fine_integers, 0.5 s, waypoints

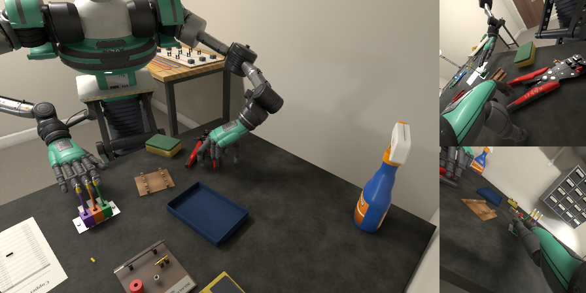R 451 -153 3, 34 10 -93, 90 26 36, 30, tips 55 104 74, 26 144 97, 4 153 102, -17 146 97, -40 123 85. L 513 197 18, -1 -8 -100, 27 96 -8, 84, tips 15 3 124, 24 -96 125, 6 -96 125, -10 -40 66, -21 -39 60. Base. Camera 1059 -67 457, -76 36 -54, 43 90 0
45129,-15303,304,17414,23114,4257,2964,5546,10371,7431,2644,14369,9652,416,15300,10246,-1749,14575,9692,-3994,12292,8490,51272,19664,1765,4287,31080,-1339,8393,1513,282,12434,2376,-9615,12536,627,-9606,12507,-1001,-4038,6588,-2149,-3882,5962,0,0,0

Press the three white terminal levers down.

45136,-15750,-2696,17463,23039,4242,2933,5571,10410,7503,2651,14366,9657,416,15312,10232,-1758,14643,9631,-3990,12294,8487,51276,19657,1772,4378,31033,-1460,8364,1490,260,12384,2381,-9595,12539,620,-9600,12505,-1009,-4064,6592,-2077,-3896,5924,19,-23,-3
